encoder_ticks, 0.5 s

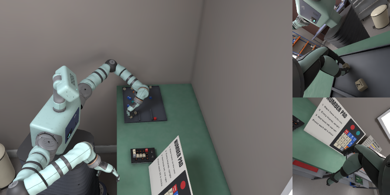R joints 78 104 -43 136 -120 89 -146, 420 -281 224, 0 0 -100, 100 0 0, 81, tips 13 -10 103, 18 89 104, 3 90 105. L joints 65 94 -74 104 -72 92 41, 365 353 24, -3 -5 -100, 54 84 -6, 6, tips 13 -24 104, 14 -48 106, 6 -37 57. Torso joints 201. Camera 722 -985 1331, -14 76 -63, 98 21 3
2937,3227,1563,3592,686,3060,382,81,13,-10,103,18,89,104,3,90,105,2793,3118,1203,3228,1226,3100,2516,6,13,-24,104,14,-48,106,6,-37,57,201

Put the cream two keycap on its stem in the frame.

2940,3227,1564,3591,688,3063,379,81,13,-10,103,18,89,104,3,90,105,2845,3101,1190,3231,1275,3070,2603,0,14,-33,102,15,-39,102,6,-37,54,200
